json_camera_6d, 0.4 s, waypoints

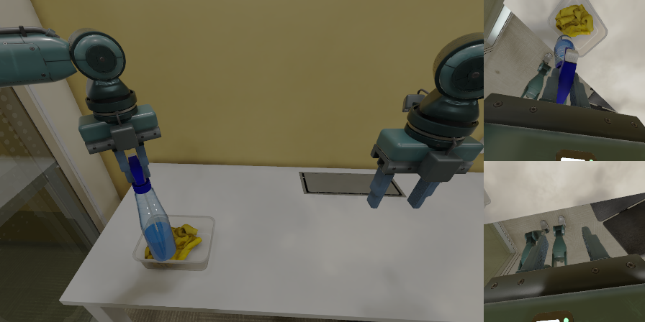R 251 63 377, 0 80 60, 100 0 -1, 58. L -199 22 439, 1 81 58, 87 -29 39, 19. Base. Head 0 37. Camera 1403, 0 -80 -60
{"right": {"position": [0.251, 0.063, 0.377], "rotation": [0.008, -0.597, 0.802, 1.000, 0.004, -0.006], "gripper": 0.058}, "left": {"position": [-0.199, 0.022, 0.439], "rotation": [-0.487, -0.506, 0.712, 0.873, -0.288, 0.393], "gripper": 0.019}, "base": [0.000, 0.000, 0.000], "head": [-0.002, 0.640]}

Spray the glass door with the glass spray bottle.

{"right": {"position": [0.251, 0.063, 0.377], "rotation": [0.008, -0.598, 0.802, 1.000, 0.005, -0.006], "gripper": 0.058}, "left": {"position": [-0.143, 0.025, 0.486], "rotation": [-0.699, -0.415, 0.583, 0.715, -0.417, 0.561], "gripper": 0.000}, "base": [0.000, 0.000, 0.000], "head": [0.000, 0.640]}
